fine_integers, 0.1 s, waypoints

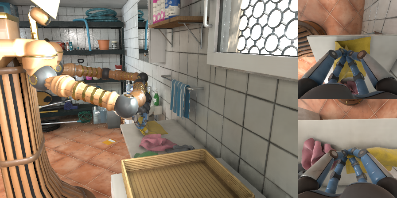R 614 -101 77, 0 1 -100, 76 65 0, 8, tips 0 -9 180, 14 1 180, 0 19 180, -10 1 181. L 698 113 85, 0 0 -100, 75 66 0, 5, tips 0 10 180, 13 1 181, -1 -15 179, -7 -2 180. Base. Camera 264 -1393 611, 29 92 -25, 95 -31 -1
61421,-10113,7682,-13104,-28511,-66,844,0,-899,17962,1362,70,18039,-19,1904,18020,-984,112,18067,69834,11290,8481,13022,28578,48,549,0,1012,17981,1325,92,18086,-51,-1497,17907,-700,-226,17970,0,0,0

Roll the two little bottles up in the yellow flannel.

61403,-10174,7635,-13023,-28662,47,0,0,612,17101,-780,21,16689,-6,-358,16762,1229,-9,16675,68882,11596,9481,13063,28632,-112,0,0,-503,17106,-998,-17,16621,38,505,16727,1304,-28,16668,0,-1,0
